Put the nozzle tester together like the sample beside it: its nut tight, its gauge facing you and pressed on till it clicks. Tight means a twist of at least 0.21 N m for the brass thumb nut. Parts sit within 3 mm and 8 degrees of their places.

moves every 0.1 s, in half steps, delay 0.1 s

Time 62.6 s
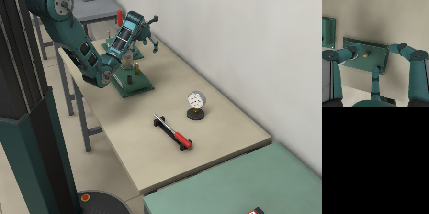C537 R485672587521592533514531406068t500458653i537521653m464521652e442656504

R579510419498488482500
R581510420494488484500
R581512420489488487500
R581512420487488491500
R583514421483488496500
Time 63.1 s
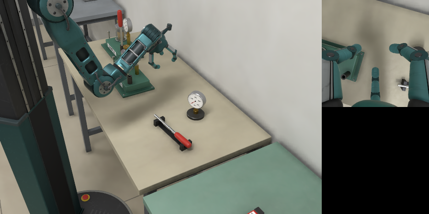C537 R506674566531588535529526408068t500458653i537521653m464521652e446657494

R583516421483488500500
R583516421481488506500
R581518420480486511500
R583522421481486516500
R579528426483486520500
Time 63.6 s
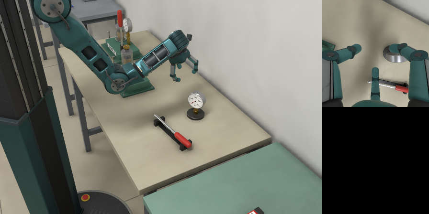C537 R527678545526593525540514409068t500458653i537521653m464521652e462651492

R563530442487490518500
R542530458491494513500
R518522478494496508500
R505508493
hold
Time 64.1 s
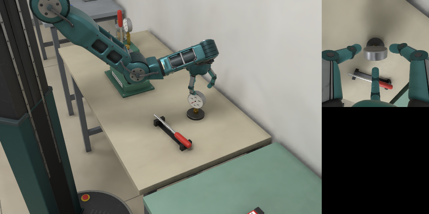C537 R541686531511598518546511412068t500458653i537521653m464521652e479640490

hold
R500500500
hold
hold
R502502501
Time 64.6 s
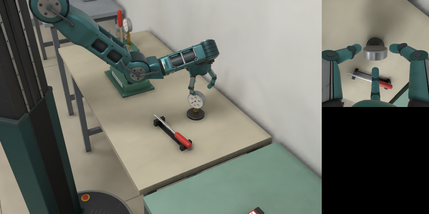C537 R541686531511598518546511412068t500458653i537521653m464521652e479640490

hold
R500500500
hold
hold
R500516500
R500534500
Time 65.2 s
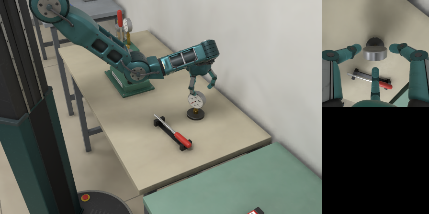C537 R541686531511598518546511412068t500458653i537521653m464521652e479639490

R498548499
R500552500t500503500i497498500m502499500
R500544500t500509500i492496500m507496500
R500532500t500512500i489494500m510494500
R501516498t500512500i489494500m510494500
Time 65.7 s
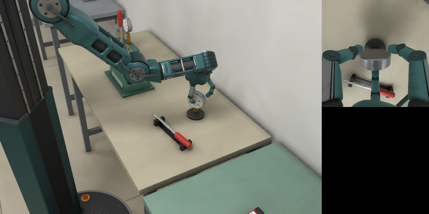C537 R541697532511598518546511412058t500463653i532519653m467519652e479640490

Rt500511500i490494500m510494500
Rt500504499i495497499m504498499
Rt500511496i487492494m513492495
R499496502t500516492i480488489m521488489
R499490502t500517492i479488488m523487488
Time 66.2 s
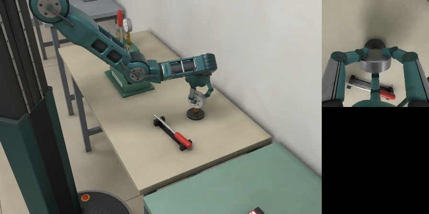C537 R541699531511598517546511412033t500477651i520511651m476514652e479640490

R500478500t500514493i481489489m525486487
R502466501t500514494i482489490m527484486
R502460501i483490490
R500460500t500510496i484491491m527485486
R498474499t500506497i489494494m525486487
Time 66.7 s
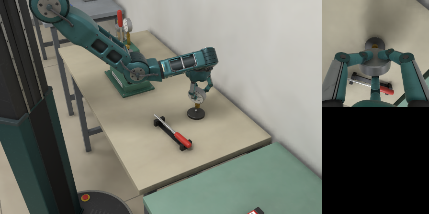C537 R541692532511598518546511412023t500486648i513507648m474515653e478640490

Rt500503499i492496496m522487489
Rt500501500i494498498m520489491
Rt499500500i496499498m518490492
R499496502t500499500i498500499m515491493
R494484513500502493500t500498501i499501500m514492495
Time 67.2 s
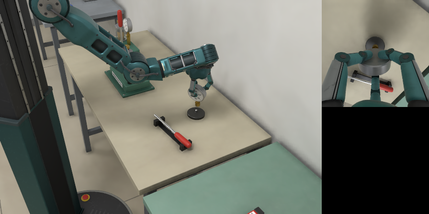C537 R541690531511598518546511412025t500484649i514508649m474515653e478640490

R483472527502504487500i499501500m513492495
R468466548503508478500t500499500i497500499m515491494
R453466567508514471500m514492494
R441468580512518472500
R435470584516518477500t500501500i497498499m515492494
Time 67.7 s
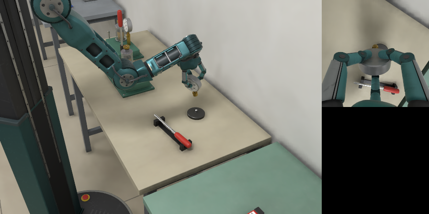C537 R534683543529594520541507409026t500483649i514508649m474515653e468648493

R433472585518518486500t500503499i495497498m517490493
R432476582517518493500i494497497
R431476581515516503500
R427476578513516509500t500502499i496498498m516491493
R424476576508514516500t500501500
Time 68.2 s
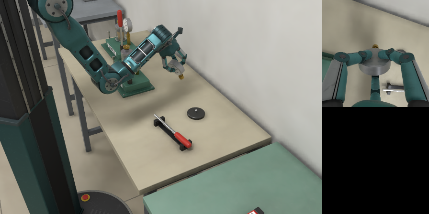C537 R517676564539588526526517405025t500483649i514508649m474515653e451655497

R421480574505514521500i497498499m515491494
R421478574501514526500
R419480570496512529500t500501500i498499499m514492494
R418482567491512530500t500500499
R417484566486514530500t500499500i499499499m513493495
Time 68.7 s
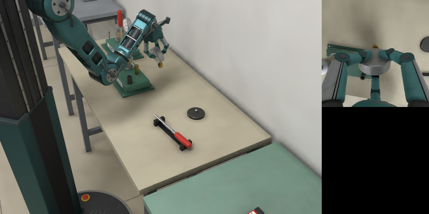C537 R496671583523595523510521403026t500483650i514508649m474515653e448653507

R416488563482514529500m512493495
R419494555479512527500t500501500i497498499m514492494
R433504543479510522500t500503499i495497498m517490493
R452512530484508516500
R475510514m516491493
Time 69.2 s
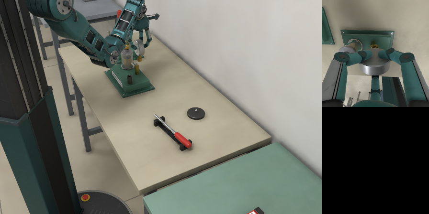C537 R476671597502600505496505400025t500483649i514508649m474515653e447645523

R490502503t500501499i496498498
Rt500501500i497498499m514492494
Ri498499499
Ri497498499
R499504502
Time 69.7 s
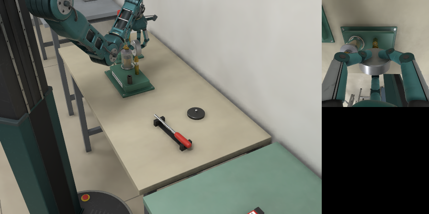C537 R474671598501600503495503400026t500483650i514508649m474515653e446643525

R499510502501498498500t500500499i498499499m513492495
R500514500t500499500i499500499m512493495
R498516499m511493496
R498516499t500501500i498499499m513492495
R498514499t500503499i495497498m516491493
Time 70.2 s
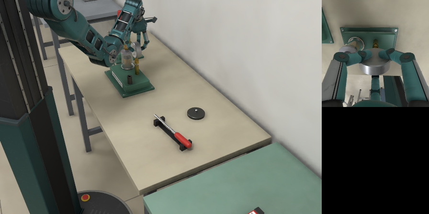C537 R474675598501600504496504400027t500482650i514508649m474515653e445644524

R501512498
R501510498
R500510500t500501499i496498498
R500508500i497498499m514492494
Ri498499499
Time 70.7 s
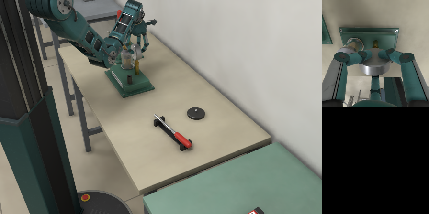C537 R474677598501600504496504400025t500483649i514508649m474515653e445645523

Rt500502499i496498498m516491493
R500500500t500503499i495497497m517490493
R501492498t500504499i494496497m518490492
Ri493496497m519489492
hold
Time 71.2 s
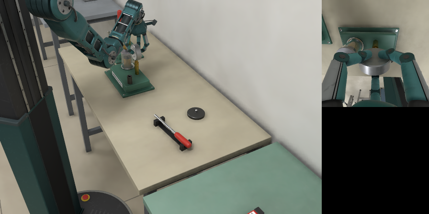C537 R474677598501600503496503400025t500483649i514508649m474515653e445645523

Ri494497497m518490492
Rt500502499i496497498m517490493
R500494500t500501500i497498499m515491494
Rt500500499i498499499m514492495
Rt500499500i499499499m513492495
R501498498t500495501i503502500m508495496
R501500498t500486502i513507502m499501498
Rt500480503i518511503m493504499
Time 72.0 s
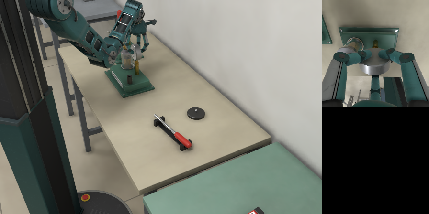C537 R474677598501600504496504400028t500481650i515509649m474515653e445645523

R503496500t500484502i517510503m492505500
R501478498t500491501m492504500
R500456500m497502500
R500440497i501501500
R502440487501500498500t500503500i497498500m503498500
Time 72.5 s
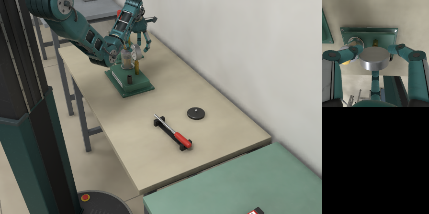C537 R474672598501600504496504400062t500461653i534520653m466520653e446644525

R512452459507498493500t500505500i495497500m504497500
R521470429515496486500t500506500
R529486403520494482500t500505500i496498500m504497500
R534496394519494479500t500504499i495497499m505497499
R534506389518496478500t500509497i488493496m512493496
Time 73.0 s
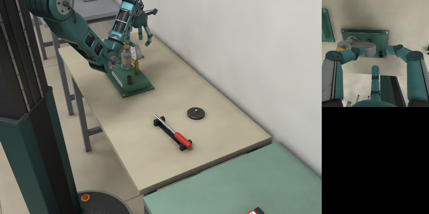C537 R478662586510599514499514401051t500467653i529517653m470517652e446649516

R535512392515496479500t500502500i498499500m502499500
R534518394512496479500t500498501i503502501m498501501
R535522395508496479500
R535528395505496479500
R537530396503496482500
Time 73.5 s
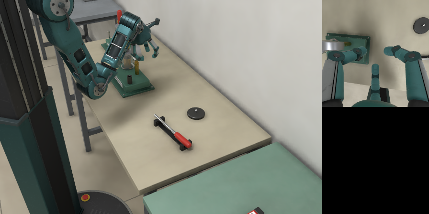C537 R487665559527592527507527404045t500469652i527515652m474515652e437660492

R536532398500498483500
R535536399497498483500
R534540404495496487500
R535542402493496490500
R537544403493496493500
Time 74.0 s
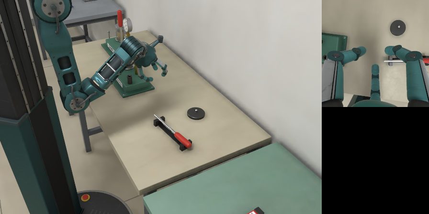C537 R497673532540587529514526404047t500469652i528516653m473516652e425663478

R537548406492496494500
R537552406491496499500
R536554408490496500500
R536556411493496503500
R537558413494496505500
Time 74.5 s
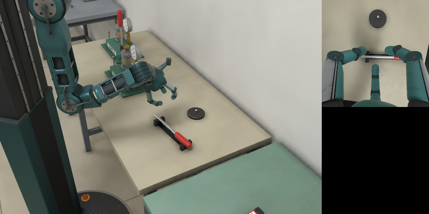C537 R506685508542587526519520404047t500469652i528516653m473516652e424663477

R537562416494496508500
R536566422494496508500
R531562439497498508500
R525552459498498506500
R514530480
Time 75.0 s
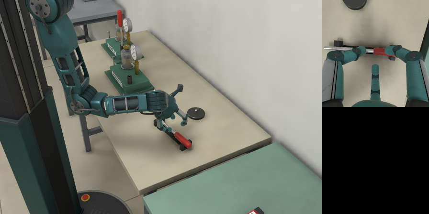C537 R515702488536590525522518404047t500469652i528516653m473516652e435662473

hold
hold
R499500502
R502504501
R508522506
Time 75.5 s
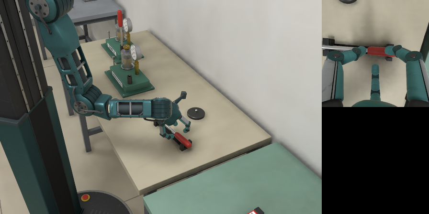C537 R516706485534591524522518404047t500469652i528516653m473516652e437661472

R515542510t500503500i497499500m502499500
R516546512t500508500i493496500m507496500
R515540510t500504500i497499500m502499500
R510522507t500507498i490494497m509495497
Rt500502500i498499500m502499500
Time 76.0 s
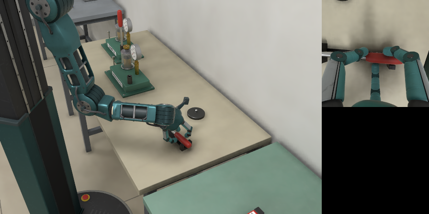C537 R520714487534591524522518404037t500474652i523514653m477513652e440661472

Rt500504500i496498500m499500500
Rt500503499i496498499m505497499
R500498500t500512494i484491491m518490491
R500492500t500516492i480488488m524486487
R500478500t500514493i483490490
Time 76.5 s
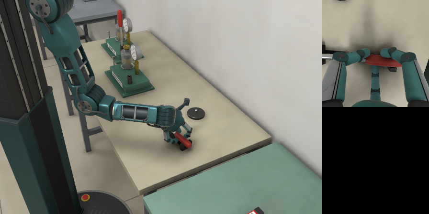C537 R520715488534591524522518404028t500479651i517510651m478513652e440661472

R500466500t500511495i487493493m524486486
R498460499i488494494
R498460499i486493493m526485484
R500474500t500513494i483492491m529483482
Rt500515492i480491488m532482479
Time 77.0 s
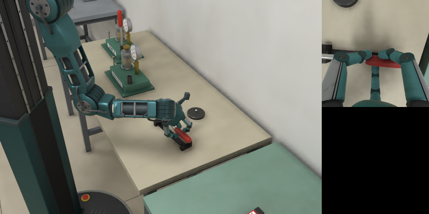C537 R520707487534591524522517404024t500482650i514508649m478513652e440661472

Rt500516491i479490487m533481477
Ri480491487m532481478
R499494502i480492488m531482479
R491476513496498495500t499515492i480492488
R480458528491496489500i481493489
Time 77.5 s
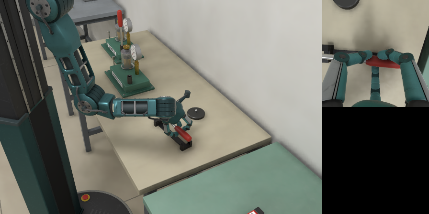C537 R520706488534591524522517404022t500483649i513507648m477513652e440661472

R465442549485494480500t499514493i481494490
R455436566481492474500t499514493i481494490m532481479
R448434576478490472500t499514493i481495490
R450438577476488471500t499514493i481495490m532481478
R451442576478488472500t499514493i481495490m532481478
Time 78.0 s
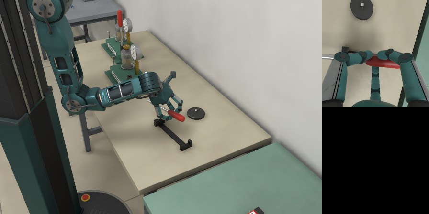C537 R512692500549586514529499404021t500484649i512507648m477513652e426663477

R452444574478488472500t499513493i481496490m532481478
R451446576479488471500t499513493i482497491m532481478
R450448575479488471500t499513493i482497491m531481478
R450450575478488472500t499513493i483498491m531481478
R450450577476488471500t499512494i483498492m531481478
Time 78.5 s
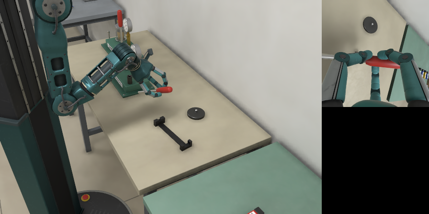C537 R500678519569573503534472410021t500484649i512507648m477513652e416662473

R451454576476488471500t499512494i483498492m532481478
R451456576478488472500t499512493i483499492
R451458576478488472500t499512493i483499492m532481477
R451458576478488472500t499512494i483499493m532481477
R451460576476488471500t499512494i483500493m532480477
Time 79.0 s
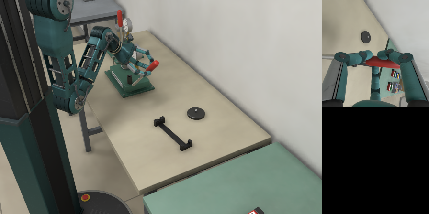C537 R488665539585553498532445423022t500484649i512507648m477513652e422663477

R451462573476490471500t498512494i483500493m533480476
R451466573476490471500t498512494i483500492m533480476
R452468574478488472500t498512494i483500493m533480476
R452472574478488472500t498512494i483501493m533480476
R452476574478488472500t498512494i483501493
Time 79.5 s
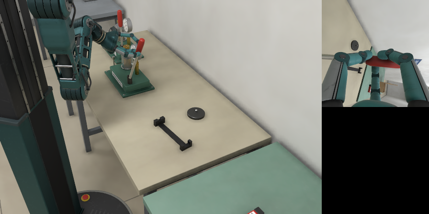C537 R475655558596529498522424439022t500484649i512507649m477513652e422661493

R452486574476488471500t498512494i483502493m533480475
R456498569478490472500t498511494i484502493m533480475
R465516553483492478500t498511494i484502494m533480475
R477530533489494487500t498511494i484503494m533480475
R490526515t498511494i484503494m533480475
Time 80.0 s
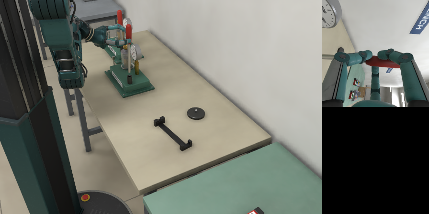C537 R464653576600505503506410456022t500484649i513507649m477513652e417658505

R499510502498498499500t498511495i484503495m533480475
R501500498t498511495i484503495m533480475
Rt498511495i484503495m533480475
R500500500t498511495i484503494m533480475
R499506502500500497500t498511494i484503494m533480475
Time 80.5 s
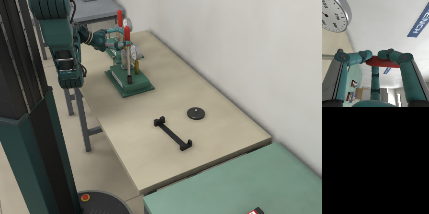C537 R463656578600502505504409458022t500483649i513507649m477513651e417658505

R499512502t498511494i484503494m533480475
R500518500500500497500t498511495i485503495m532480476
R500522500t498510495i485503494m532480476
R500536500t498510495i485503494m533480476
R498546499t498510495i485503494m532480476
